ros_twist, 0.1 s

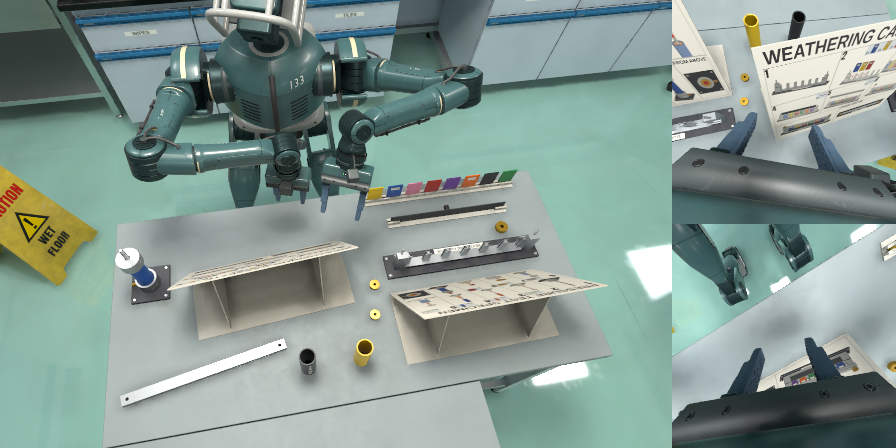R 330 19 130, 1 0 -100, 24 97 0, 57. L 457 137 254, 47 -18 -86, -36 -93 0, 73. Base. Camera 988 34 1170, -47 8 -88, 12 99 3

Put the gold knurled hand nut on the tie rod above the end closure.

right_twist: {linear: {x: 0.000, y: 0.000, z: 0.000}, angular: {x: 0.00, y: 0.00, z: 0.00}}
right_gripper: {position: 0.057}
left_twist: {linear: {x: 0.000, y: 0.000, z: 0.000}, angular: {x: 0.00, y: 0.00, z: 0.00}}
left_gripper: {position: 0.073}
cmd_vel: {linear: {x: 0.026, y: 0.180}, angular: {z: 0.11}}
